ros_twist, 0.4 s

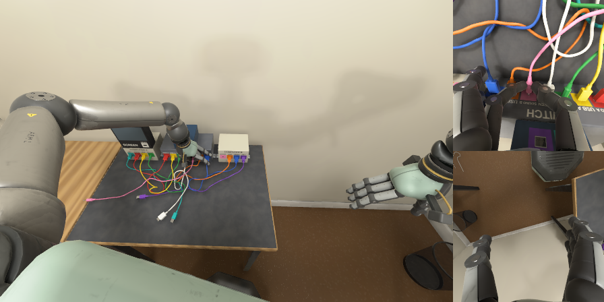R 424 -330 275, 0 0 -100, 0 100 0, 126, tips 0 -75 145, 23 74 147, 0 74 147, -23 74 147. L 595 312 56, 22 -2 -98, -20 98 -6, 5, tips 0 13 144, 23 -77 145, 0 -10 146, -23 -86 142. Base. Camera 131 20 701, 64 17 -75, 25 -97 0

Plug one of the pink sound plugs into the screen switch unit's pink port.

right_twist: {linear: {x: 0.000, y: 0.000, z: 0.000}, angular: {x: 0.00, y: 0.00, z: 0.00}}
right_gripper: {position: 0.126}
right_thumb: {thumb_x: 0.000, thumb_y: 0.000, thumb_z: 0.000}
right_index: {index_x: 0.000, index_y: 0.000, index_z: 0.000}
right_middle: {middle_x: 0.000, middle_y: 0.000, middle_z: 0.000}
right_ring: {ring_x: 0.000, ring_y: 0.000, ring_z: 0.000}
left_twist: {linear: {x: 0.000, y: 0.000, z: 0.000}, angular: {x: 0.00, y: 0.00, z: 0.00}}
left_gripper: {position: 0.007}
left_thumb: {thumb_x: 0.000, thumb_y: 0.029, thumb_z: 0.011}
left_index: {index_x: 0.000, index_y: -0.003, index_z: 0.000}
left_middle: {middle_x: 0.000, middle_y: -0.045, middle_z: 0.020}
left_ring: {ring_x: 0.000, ring_y: 0.003, ring_z: 0.003}
cmd_vel: {linear: {x: 0.000, y: 0.000}, angular: {z: 0.000}}
